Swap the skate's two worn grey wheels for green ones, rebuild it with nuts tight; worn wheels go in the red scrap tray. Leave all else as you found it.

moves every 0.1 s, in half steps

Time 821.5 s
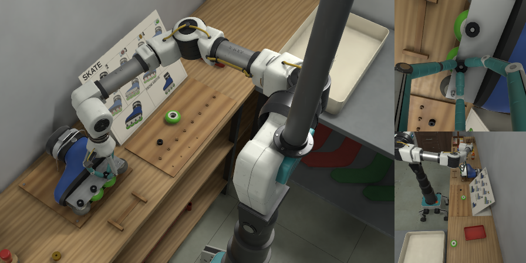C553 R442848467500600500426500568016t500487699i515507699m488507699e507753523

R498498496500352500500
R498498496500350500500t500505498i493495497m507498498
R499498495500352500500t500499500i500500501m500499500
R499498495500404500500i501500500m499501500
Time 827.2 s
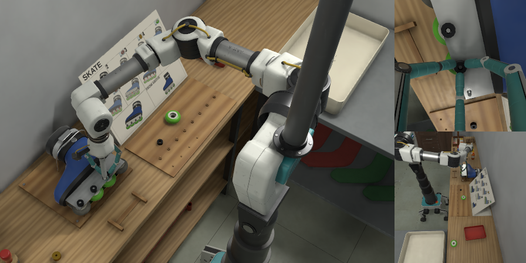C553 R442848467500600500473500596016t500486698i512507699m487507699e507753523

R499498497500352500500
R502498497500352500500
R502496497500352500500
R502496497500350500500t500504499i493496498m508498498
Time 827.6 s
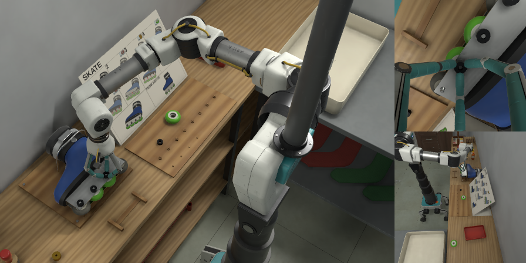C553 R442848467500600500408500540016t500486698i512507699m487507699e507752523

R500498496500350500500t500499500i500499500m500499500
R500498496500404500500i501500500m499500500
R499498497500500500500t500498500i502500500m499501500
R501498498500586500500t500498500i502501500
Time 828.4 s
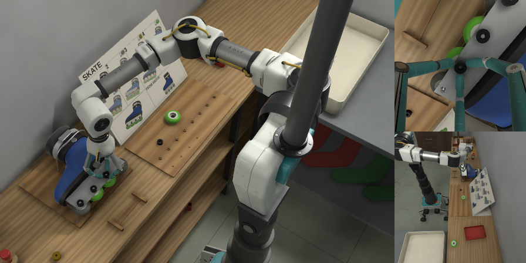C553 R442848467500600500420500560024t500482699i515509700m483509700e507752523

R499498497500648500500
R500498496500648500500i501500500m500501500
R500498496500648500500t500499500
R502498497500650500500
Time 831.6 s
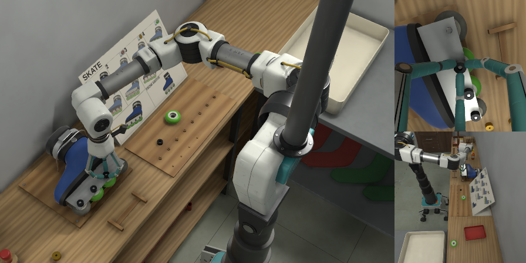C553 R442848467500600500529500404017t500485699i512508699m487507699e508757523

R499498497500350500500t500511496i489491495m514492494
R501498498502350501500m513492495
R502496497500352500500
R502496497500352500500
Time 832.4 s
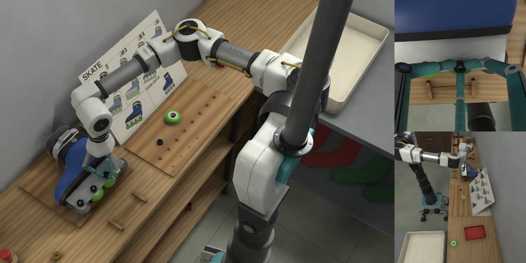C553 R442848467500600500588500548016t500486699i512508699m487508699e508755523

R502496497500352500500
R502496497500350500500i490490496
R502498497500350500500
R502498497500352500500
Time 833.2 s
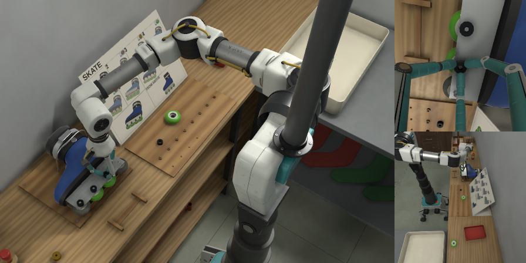C553 R442848467500600500434500575016t500486699i513507699m488508699e507753523

R501498498500352500500
R501496498500352500500t500505499i494495498m506495498
R501496498500352500500t500499500i500500501m501500500e497492498
R502498497500404500500i501500500m499501500
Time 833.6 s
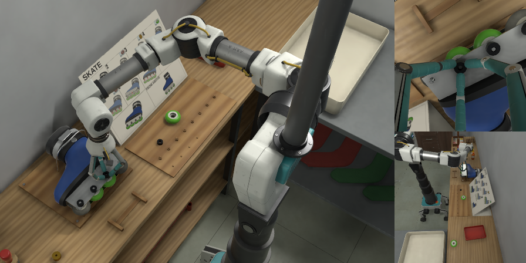C553 R442848467500600500400500496018t500485699i513508700m487508699e507752523

R500498496500500500500t500499500i502500500m499501500
R499498497500586500500t500498500i502500499m498501500
R499498497500632500500t500497500i502501500m498501500
R501498498500646500500i502501500
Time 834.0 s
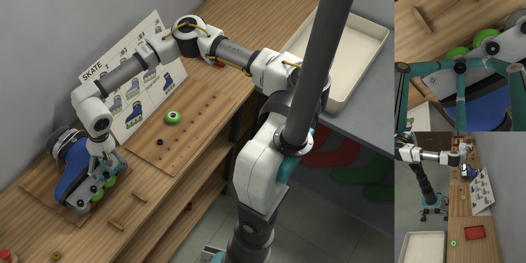C553 R442848467500600500402500519023t500483699i515509699m485510700e507752523

R501498498500648500500
R501498498500648500500t500499500m499500500
R501498498500648500500
R501498498500650500500
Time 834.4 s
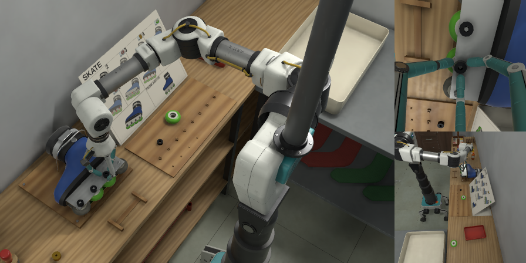C553 R442848467500600500453500588026t500481699i517510700m483510700e507753523

R501498498500650500500t500499500i501500500e500502500
R500498496500648500500
R500498496500648500500
R500498496500648500500
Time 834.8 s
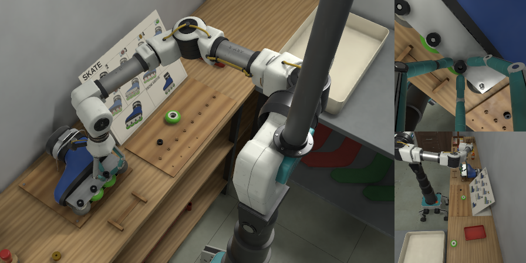C553 R442848467500600500540500592027t500480699i517510700m483510700e508753523

R501498498500648500500
R501498498500648500500
R501498498500648500500
R501498498500648500500
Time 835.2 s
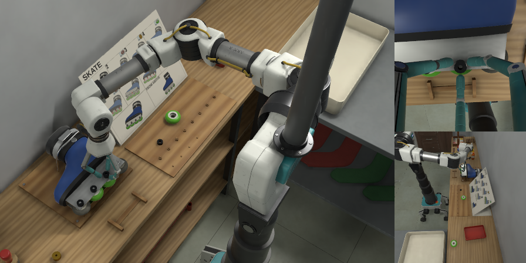C553 R442848467500600500596500527027t500480699i517510700m483510700e508755523

R501498498501650498500
R500498496500650500500
R500498496500648500500
R501500498500648500500e502506501
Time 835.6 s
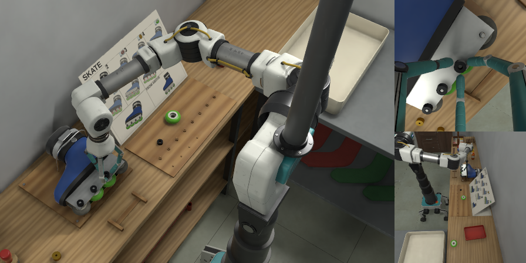C553 R442848466500600500581500442027t500480699i517510700m483510700e508757523

R501498498501648498500
R501498498500648500500
R499498497500648500500
R499498497500648500500t500504501i495498500m504497500
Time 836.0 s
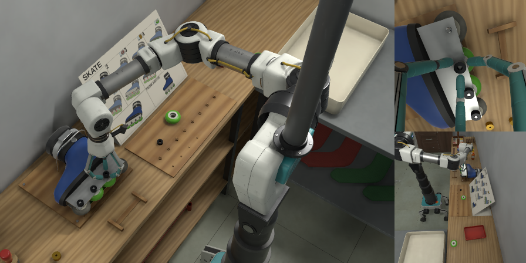C553 R442848467500600500506500400027t500480699i517510700m483510700e509758523

R499498497500650500500
R502498497500622500500t500505500i495497500m504497500
R502498497500574500500t500506500i499499500m505497500
R501498498t500503499i497499499m502499499
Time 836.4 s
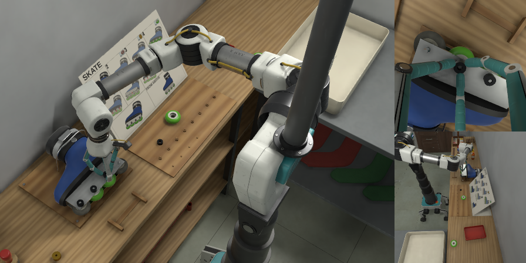C553 R442848467500600500437500422019t500485700i514507700m487508700e509760523

R501498498500508500500t500506498i491496497m507494497
Rt500509496i486493494m512491494
Rt500510497i486493495m512490495
Rm512490495
Rt500510497i487493495
hold
Ri486493495m512489495
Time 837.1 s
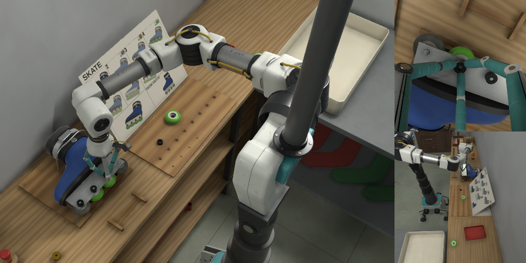C553 R442848467500600500434500425016t500486699i512507699m488508699e509760523

Rt500510496m513489494
hold
Ri486492494
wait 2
R500496500500452500500
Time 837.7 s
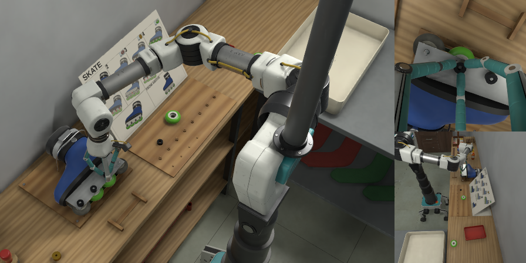C553 R442848467500600500434500425016t500486699i512507699m488508699e509760523

R502496501500402500500
R500496500500366500500
R500496500502356501500
R501496498502354501500
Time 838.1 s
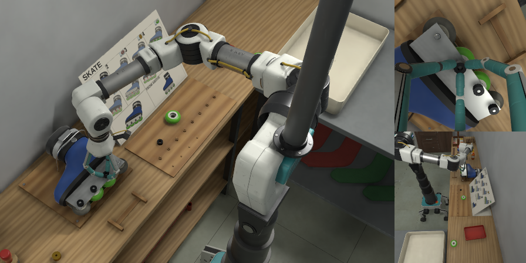C553 R442848467500600499495499400016t500486699i511509699m487507699e509759523

R501496498502354501500
R501496498502354501500t500510497i488490495
R499496497502354501500
R499496497500354500500
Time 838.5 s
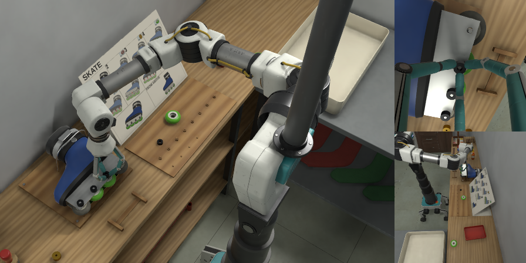C553 R442848467500600500573500432016t500486699i511508699m487507699e509757524

R499496497501354498500i488490495m515492494
R501496498500354500500e496484500
R501496498502352501500
R501496498500352500500
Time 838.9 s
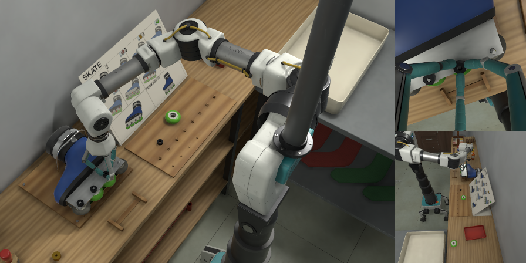C553 R442847467500600500599500513016t500486699i512507699m488508699e508754523

R501498498500354500500
R499498497500354500500
R502498497500354500500
R502498497500354500500
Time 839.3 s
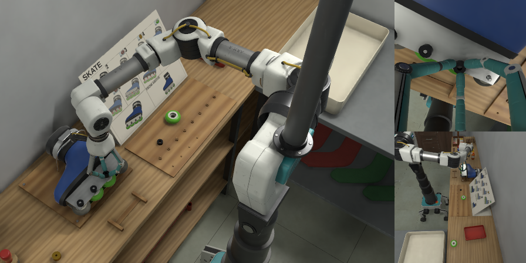C553 R442847467500600500553500585016t500485699i512507699m488508699e508753523

R502498497500354500500
R501498498500354500500
R501498498500354500500
R501498498500354500500
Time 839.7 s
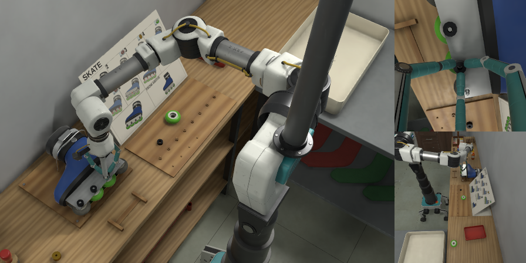C553 R442847467500600500469500595016t500485699i513507699m489508699e507752523

R501498498500354500500m512490495
R501498498500352500500
R502498497500352500500
R502498497500354500500
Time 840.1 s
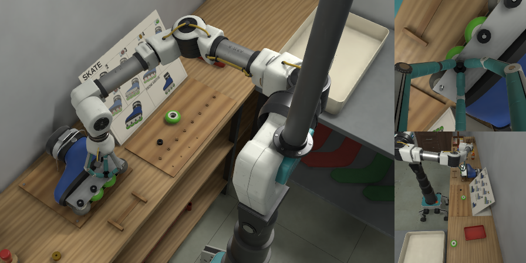C553 R442847467500600500407500536016t500485699i513507699m489508699e507752523

R501496498500362500500
R501492498502402501500
R501486498m512489495
R501482498
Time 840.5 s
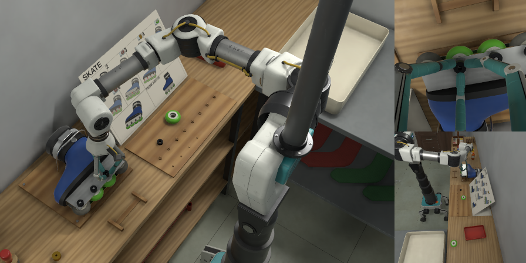C553 R442846467500600500404500473016t500485699i512507699m488507699e507751523

R502482497
R502486497
hold
hold
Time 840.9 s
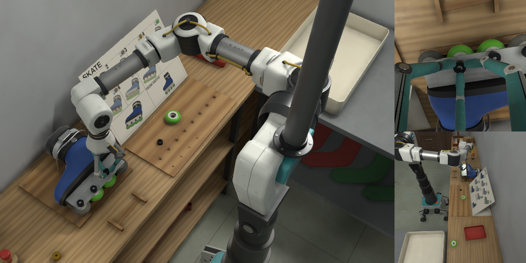C553 R442844467499600500404500472016t500485699i512507699m488507699e507750524

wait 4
R500500496
hold
hold
R499498497
hold
hold
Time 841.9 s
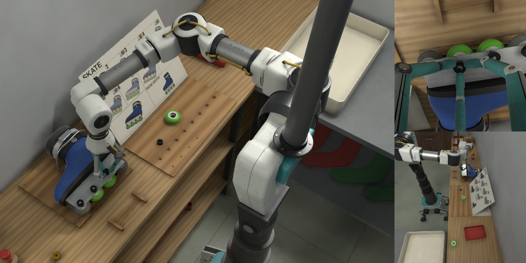C553 R442844467500600500404500472016t500485699i512507699m488507699e507750523

R503486499500510500500
R507476509500524500500
R522476534500550500500e527480533
R537486562500574500500
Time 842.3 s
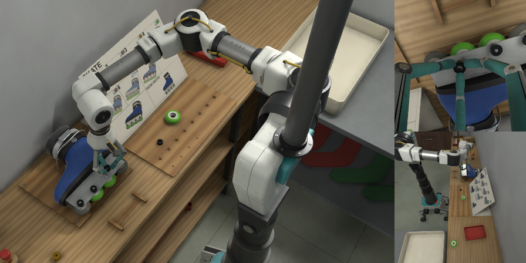C553 R444841470499600500400499491016t500485699i512507699m488507699e509748525

R552496588500596500500
R561498600498608499500
R563498605498614499500
R563498605499616497500
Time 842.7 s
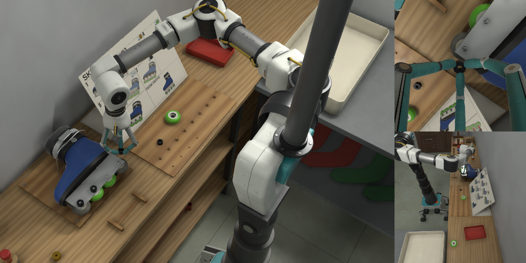C553 R454841488499600500415500552016t500485699i512507699m488507699e522746538

R563498605501618498500
R564498604501618498500
R564498604501618498500
R561500600501616498500i488491495m513489494e593494544
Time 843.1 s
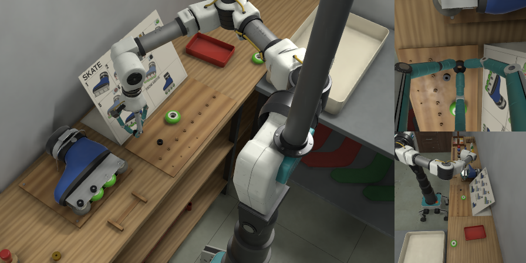C553 R464841507500600500469500595016t500485699i512507699m488507699e538746548

R555514591501616498500e578498533
R545530576501616498500
R534558553501616498500
R521580531502614501500
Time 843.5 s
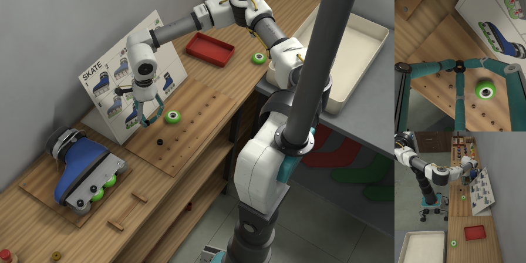C553 R472848520501600499538500593016t500485699i512507699m488507699e549747553

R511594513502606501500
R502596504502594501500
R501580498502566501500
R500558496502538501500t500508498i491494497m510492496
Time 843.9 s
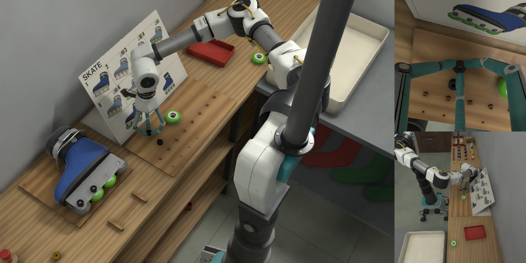C553 R473864521500600500579500562016t500485699i512507699m488507699e549756551

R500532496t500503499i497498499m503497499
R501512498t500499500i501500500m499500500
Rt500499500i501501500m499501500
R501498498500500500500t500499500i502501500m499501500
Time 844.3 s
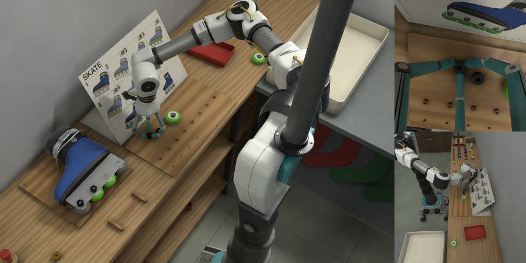C553 R473867521500600500581500559020t500483700i514508700m486508699e548758551

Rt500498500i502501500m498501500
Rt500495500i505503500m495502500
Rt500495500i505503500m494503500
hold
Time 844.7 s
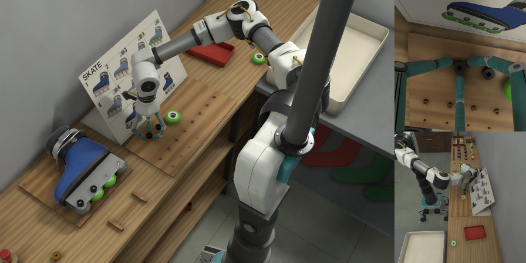C553 R473867521500600500581500559031t500478700i519511700m481511699e548758551

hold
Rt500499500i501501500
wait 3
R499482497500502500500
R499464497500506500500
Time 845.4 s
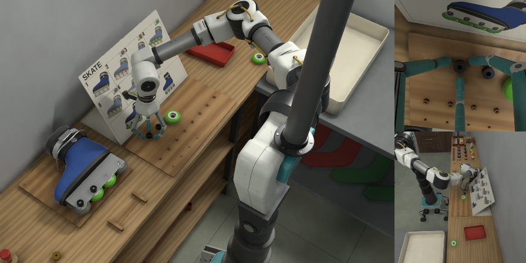C553 R472866521500600500581500558034t500476700i520512700m480511699e548758551

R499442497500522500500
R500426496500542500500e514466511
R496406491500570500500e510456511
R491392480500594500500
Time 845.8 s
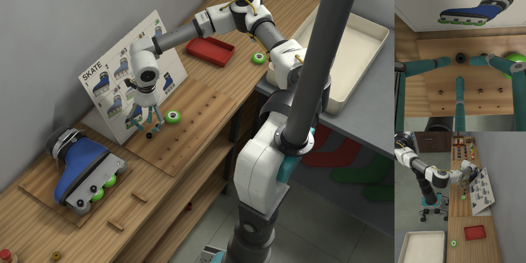C553 R472853521500600500594500533034t500476700i520512700m480511699e550753552

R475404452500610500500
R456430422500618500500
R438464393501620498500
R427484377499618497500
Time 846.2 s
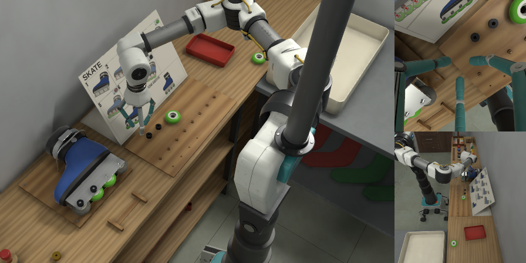C553 R464841508500600500593500464034t500476700i520512700m480511699e543748550

R423494367500616500500e391512441
R423498365500616500500e391514432
R423496368500616500500e394514424
R423498368500616500500e398518418
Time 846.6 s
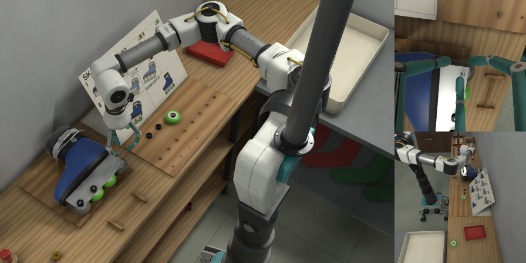C553 R451841485501600500549500413034t500476700i520512700m480511699e523751538

R423498368501616503500e404516412
R425498369501616503500
R428498375501610503500
R437500387499600502500
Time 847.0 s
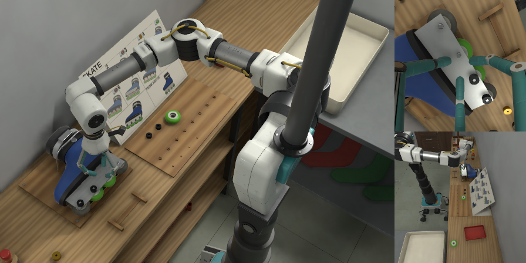C553 R438841462500600500483500401034t500476700i520512700m480511699e506753521

R453510418499580502500
R473516451499558502500
R489516479499532502500
R498508492499514502500
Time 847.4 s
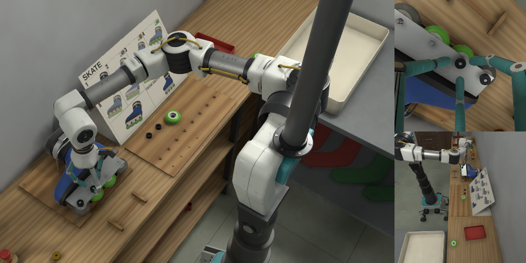C553 R433844454500600500452500412034t500476700i520512700m480511699e500756511

hold
hold
hold
R501508498501512498500
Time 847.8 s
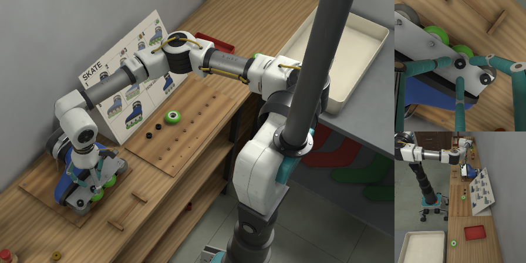C553 R433844454500600500451500413034t500476700i520512700m480511699e500756512

R501518498501522498500
R501526498503530499500
R501524498502530501500
R502516497502522501500
